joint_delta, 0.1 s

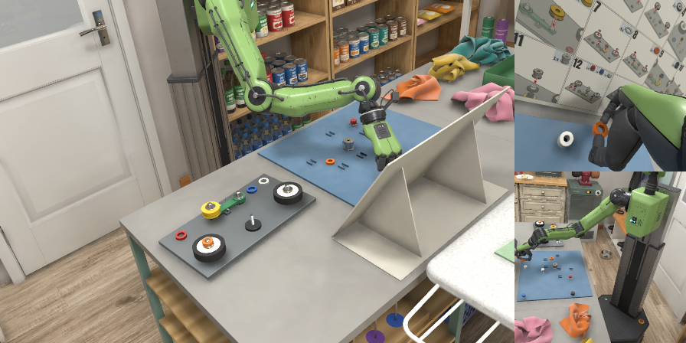R joints 23 33 77 -82 56, 546 -493 31, 0 0 -100, 43 -91 0, 10, tips 18 29 107, 18 63 108, 7 44 63, -10 42 57. Torso joints 697. Base. Camera 498 -1587 760, -22 81 -54, 98 19 -12

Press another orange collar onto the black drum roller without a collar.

R521502563416495490t500502498i501495498m500500500r500501499 B500500500
